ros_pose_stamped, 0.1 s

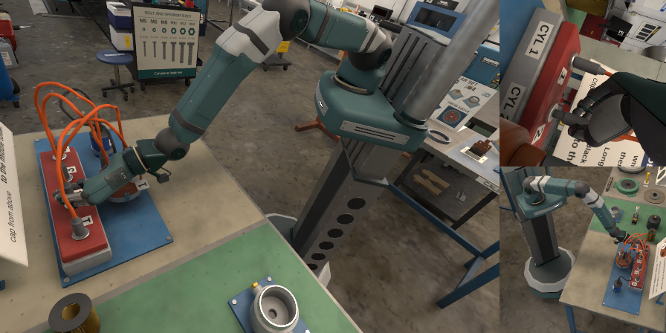R 686 449 939, 89 -3 -45, 5 100 3, 12, tips 15 32 124, 22 59 125, 4 59 125. Base. Camera 356 800 1403, -6 -77 -63, -97 -10 21
pose: {position: {x: 0.6856, y: 0.4488, z: 0.9392}, orientation: {x: 0.032, y: 0.852, z: 0.000, w: 0.522}}
gripper: {position: 0.0119}
thumb: {thumb_x: 0.0146, thumb_y: 0.0323, thumb_z: 0.1240}
index: {index_x: 0.0218, index_y: 0.0592, index_z: 0.1254}
middle: {middle_x: 0.0037, middle_y: 0.0593, middle_z: 0.1255}
base: {forward: 0.0000, left: 0.0000, turn_left: 0.000}

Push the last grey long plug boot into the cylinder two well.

pose: {position: {x: 0.6852, y: 0.4481, z: 0.9259}, orientation: {x: 0.031, y: 0.855, z: -0.001, w: 0.518}}
gripper: {position: 0.0005}
thumb: {thumb_x: 0.0201, thumb_y: 0.0661, thumb_z: 0.1080}
index: {index_x: 0.0199, index_y: 0.0376, index_z: 0.1156}
middle: {middle_x: 0.0043, middle_y: 0.0474, middle_z: 0.1196}
